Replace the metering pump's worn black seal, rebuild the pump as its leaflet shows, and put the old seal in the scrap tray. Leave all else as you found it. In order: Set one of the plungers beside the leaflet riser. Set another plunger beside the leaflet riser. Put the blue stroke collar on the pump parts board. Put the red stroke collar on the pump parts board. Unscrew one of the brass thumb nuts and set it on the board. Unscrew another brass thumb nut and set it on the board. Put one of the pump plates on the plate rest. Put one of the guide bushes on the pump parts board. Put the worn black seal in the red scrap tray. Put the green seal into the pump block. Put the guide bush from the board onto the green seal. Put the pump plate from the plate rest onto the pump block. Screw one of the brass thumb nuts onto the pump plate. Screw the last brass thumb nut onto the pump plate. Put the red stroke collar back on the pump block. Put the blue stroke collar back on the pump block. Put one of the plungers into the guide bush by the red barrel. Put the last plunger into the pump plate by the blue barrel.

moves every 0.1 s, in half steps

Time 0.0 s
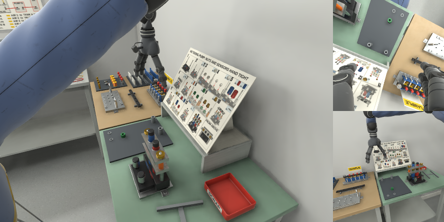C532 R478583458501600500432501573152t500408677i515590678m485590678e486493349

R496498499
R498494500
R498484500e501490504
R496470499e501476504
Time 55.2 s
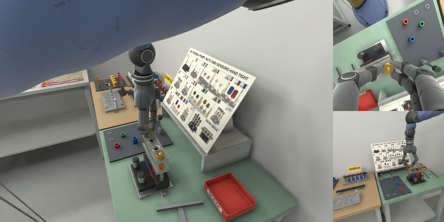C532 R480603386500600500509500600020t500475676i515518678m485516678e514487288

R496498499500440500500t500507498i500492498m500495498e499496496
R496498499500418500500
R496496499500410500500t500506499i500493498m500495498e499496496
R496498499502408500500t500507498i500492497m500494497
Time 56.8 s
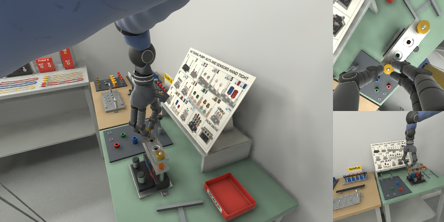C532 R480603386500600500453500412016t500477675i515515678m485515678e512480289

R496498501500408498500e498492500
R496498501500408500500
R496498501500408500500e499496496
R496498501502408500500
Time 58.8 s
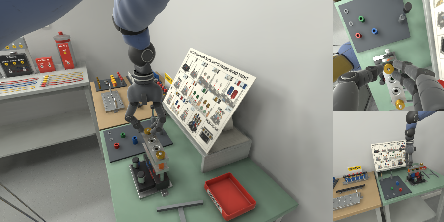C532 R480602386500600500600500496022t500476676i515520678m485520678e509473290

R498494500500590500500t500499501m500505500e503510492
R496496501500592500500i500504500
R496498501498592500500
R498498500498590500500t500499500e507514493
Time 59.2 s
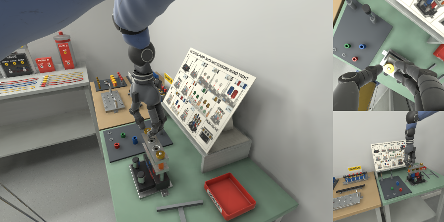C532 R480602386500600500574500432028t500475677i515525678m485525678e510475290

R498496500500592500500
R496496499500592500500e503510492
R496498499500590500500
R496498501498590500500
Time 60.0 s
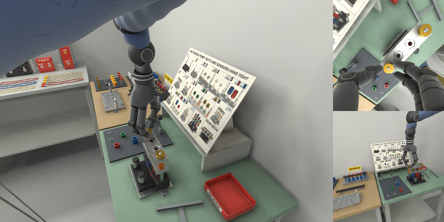C532 R480602386500600500445500417029t500474676i515525678m485525678e511480288

R496498499498590500500e504510499
R498498502500590500500
R498496502500592500500e503510494
R496498499498592500500
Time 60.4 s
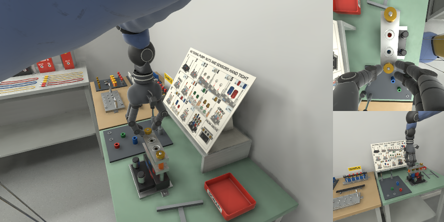C532 R480602386500600500404500473029t500474676i515525678m485525678e512481288

R496498499498592500500e505512497
R498498500500592500500
R498496502500590500500e505512493
R496498501500590502500
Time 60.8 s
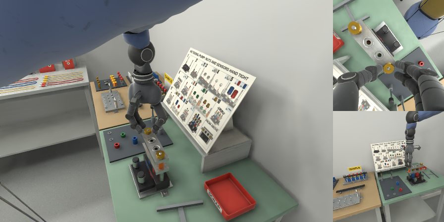C532 R480602386500600500409500541029t500474676i515525678m485525678e513483288

R496498501500592500500e505514495
R498498500498592500500
R498498500498590500500e505512495
R496502499500592500500t500501500i500499500m500499500e503510494
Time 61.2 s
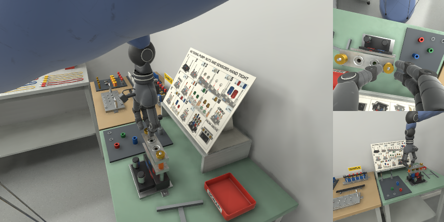C532 R480602386500600500458500591029t500474676i515525678m485525678e513485288

R496502499500590500500t500505500i500495500m500495500
R496500499500588500500e503514494
R498498502500564500500t500501500i500495500m500495500
R498496502500528500500t500499500i500495500m500495500
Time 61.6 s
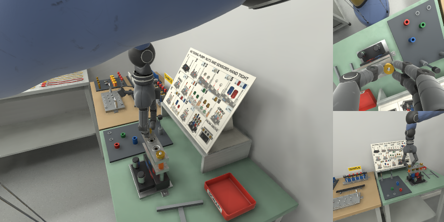C532 R480603386500600500511500599021t500476677i515520678m485520678e514487288

Ri500495500m500495500
Ri500495500m500495500
Ri500500499m500494500
R496498499500476500500t500504499i500497499m500498499
R496498499500440500500t500509497i500494497m500495497e501498494
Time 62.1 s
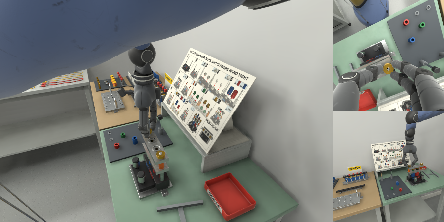C532 R480603386500600500505500600019t500475677i515518678m485515679e514487288

R496496499500418500500t500513495i500490496m500492496
R496496499500410500500t500514495i500488496m500490496e498494498
R496496501500408500500i500489496
R496496501502408498500e497492495
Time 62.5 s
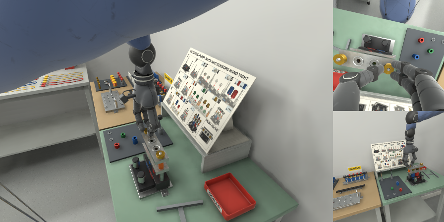C532 R480603386500600499442500581016t500477676i515516678m485515678e513485289

R496496499502408498500
R496496499500408500500
R498496502500408500500e498496498
R496496501500410500500
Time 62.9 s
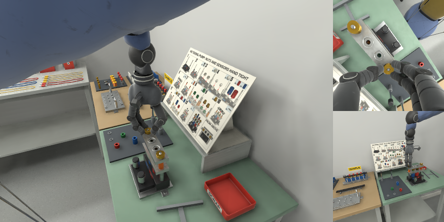C532 R480603386500600500403500524016t500477676i515516678m485515678e513483289

R496496499500410498500e499496496
R496496499502408498500
R496496499502408500500e497494495
R496498499500408500500
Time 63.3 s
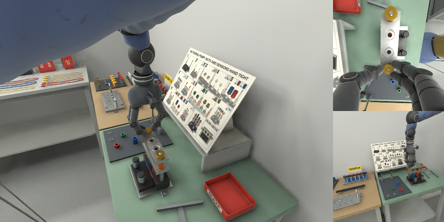C532 R480603386500600500411500455016t500477676i515516678m485515678e512481289

R496496501500408500500
R496496501500408500500e498496498
R496496501502408498500
R496496501502410498500e497494495
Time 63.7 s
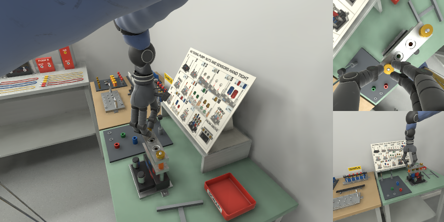C532 R480603386500600500461500408016t500477676i515516678m485515678e511480289

R496498499500410500500
R496498501500408500500e498494498
R496496501500408500500
R496496499502408500500e497494495
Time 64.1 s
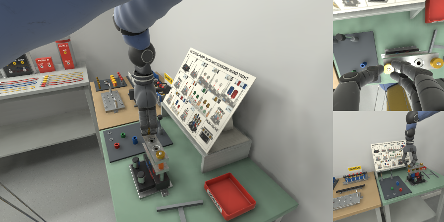C532 R480603386500600500530500405016t500478676i515516678m485515678e510477290

R496498499502408500500
R496498499502410498500
R498498502500410498500e498494500
R498498502500408500500
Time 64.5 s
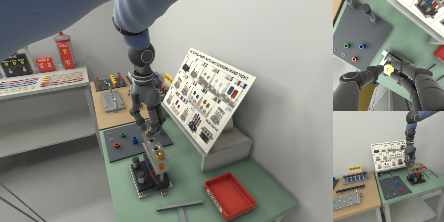C532 R480603386500600500585500447015t500478676i515516677m485515678e509475290

R496498501500408500500e498494498
R496496499502410500500
R496496499502412500500e497494495
R496494499500436500500
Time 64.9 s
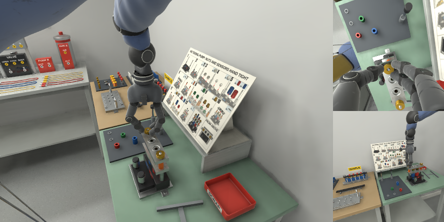C532 R480603386500600500600500505015t500478676i515516677m485515678e508473290

R496490501500472500500
R498490502500494500500
hold
hold
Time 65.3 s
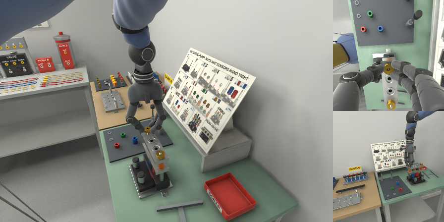C532 R480601386500600500596500526015t500478676i515516677m485515678e508472290

R496494499
R496478499
R498460502500504500500
R497454508500526500500
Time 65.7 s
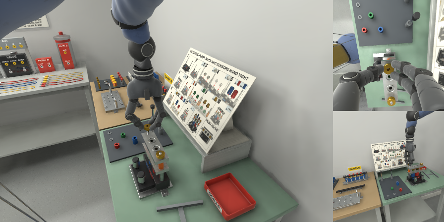C532 R480597386499600500597500525015t500478676i515516677m485515678e507470289

R497458516498554500500e493484503
R500476522498574500500e497492516
R500492526498584500500e505506519
R498502522500578500500e505514519
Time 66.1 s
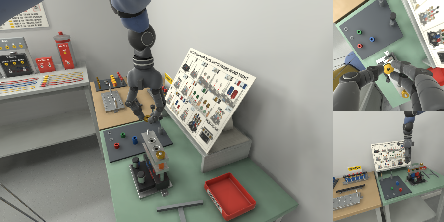C532 R480592391500600500596500473015t500478676i515516677m485515678e506468292

R499504518500566500500
R497506518500570500500
R498510522500582500500i500491497m500490496
R498514526500588500500e508518526
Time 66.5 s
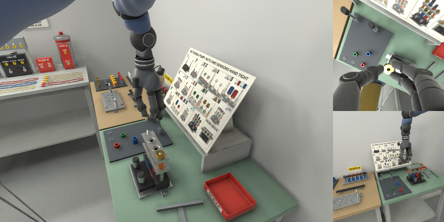C532 R481594395499600500566501425015t500478676i515516678m485515678e508472296

R497516528500592498500
R497516528498594498500
R500518524500594500500e510528526
R500522526500594500500e510526524
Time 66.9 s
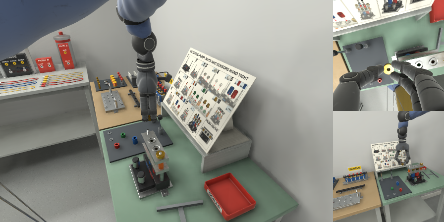C532 R481599401500600500501500400016t500478676i515516678m485515678e509475303

R498526524500594500500e512532526
R498532526500592500500e514538527
R500540526500592498500e514542527
R498554524500588498500e515550531
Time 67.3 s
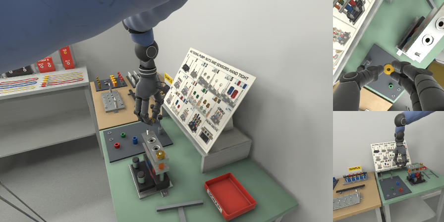C532 R482607407500600500435500424016t500478676i515516678m485515678e512483310

R498572522500580500500e517560531
R499584516500562500500e518566527
R497590508500532498500e517564521
R496578501e511552516
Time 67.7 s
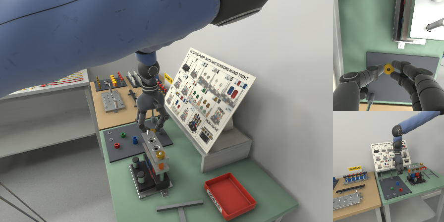C532 R482622411500600499409500459016t500478676i515516678m485515678e515496318

R496558499502500498500e509540508
R496534499e506526501
hold
hold
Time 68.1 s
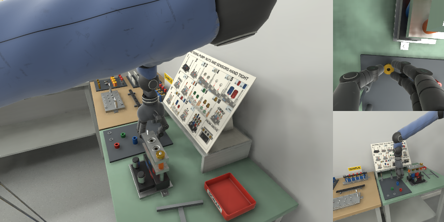C532 R482634411501600500408501461016t500478676i515516678m485515678e516501320

hold
hold
R498506500
R496516497
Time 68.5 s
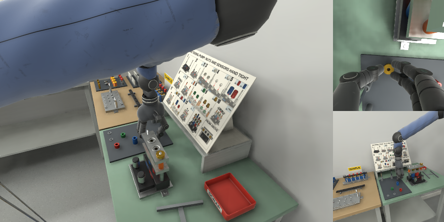C532 R482635411501600500408501460016t500478676i515516678m485515678e516501319

R496518497
R496514499500502500500
hold
R496500501500500500500
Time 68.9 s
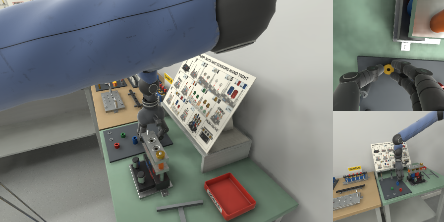C532 R482638410501600500408501461015t500478676i515516678m485515678e516503320

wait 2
R498500500t500510497i500493498m500492497
Rt500503499i500498499m500497499
Rt500499500i500501500m500501500
Rt500498500i500502500m500502500
Rt500497500i500503500m500503500
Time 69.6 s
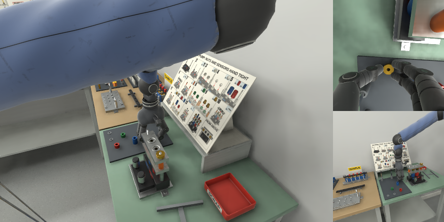C532 R481638410500600500408500461019t500476676i515517678m485516678e516504320

Rt500497500i500503500m500503500
Ri500503500m500503500
hold
Rt500501500i500503500m500504500
Rt500502500i500503500m500504500
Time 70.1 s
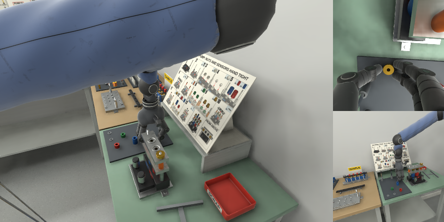C532 R482638410500600500408500461026t500473676i515521678m485520678e516504320

Ri500503500
Rm500502500
hold
R498492500t500497500i500503500m500503500
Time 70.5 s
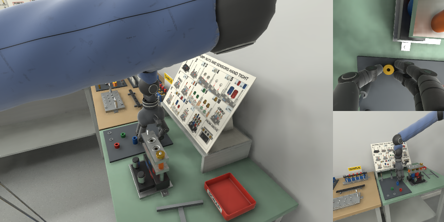C532 R482638410500600500408500461027t500475676i515524678m485524678e516504320

R498476500
R496454499
R497426495500506500500e493460481
R500404490500516500500e491448468
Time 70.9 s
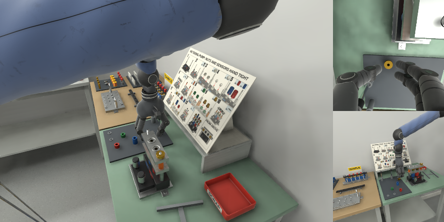C532 R482626410501600501407501464032t500472676i515527678m485526678e516498317

R501394480500534500500e492448454
R503398468498554502500
R508410455498574502500
R510424445498588502500e499480425
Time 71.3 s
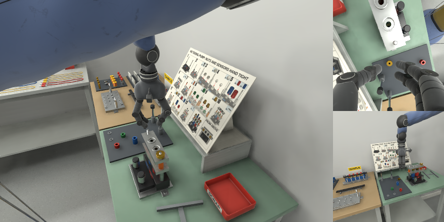C532 R483605401501600501401500510032t500472676i515527678m485526678e514488304

R511442439498596502500e499488425
R511456439498600502500e501502425
R511470439498600502500e500508429
R511478439498598502500e497510433
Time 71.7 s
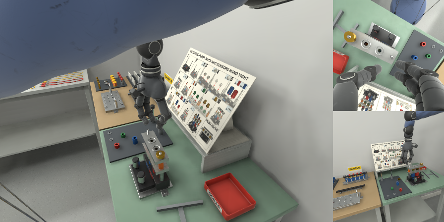C532 R486597388500600501435499576032t500472676i515527678m485526678e514487287

R510484441498598500500e499518433
R509490439498598500500e497520433
R509494439498598502500e495520432
R509496439498598502500e495524432
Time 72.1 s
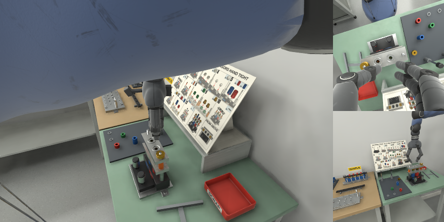C532 R489595374500600501505499600032t500472676i515527678m485526678e513490272

R511498439498600502500e494526430
R511500437498602500500e490526427
R508500441498594500500e485512434
R507500450498580500500e479482446
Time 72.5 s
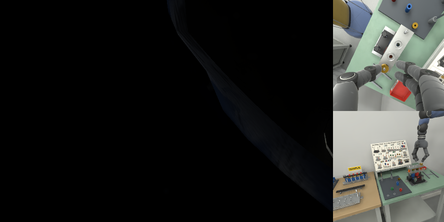C532 R492596360500600500571500571032t500472676i515527678m485526678e510494257

R503498468498556500500e480468462
R498498487500526500500e489486482
hold
R498498500
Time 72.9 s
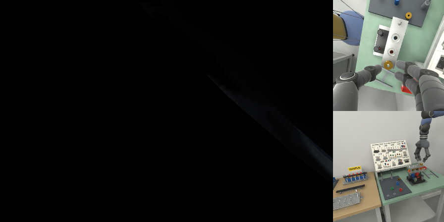C532 R492596357500600500583500556032t500472676i515527678m485526678e508489252

hold
R498504500498498500500
R496518499498494500500
R496528499500494500500t500505500i500496500m500495500
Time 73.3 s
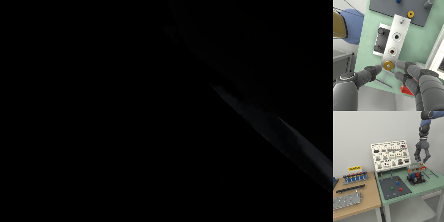C532 R493599357500600500581500559032t500472676i515527678m485526678e508490253

R496530499
R496520499i500496500
R496506499t500505500i500496500m500495500
Rt500499500i500496500m500495500
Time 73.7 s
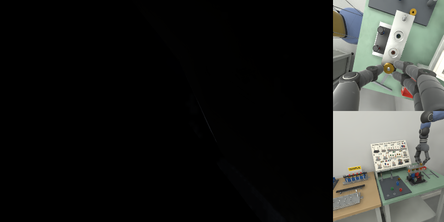C532 R492603357500600500581500559022t500477677i515522678m485520678e509493254

Rt500499500i500496500m500495500
R498498502t500499500i500496500m500495500
Ri500495500m500495500
Rm500501500
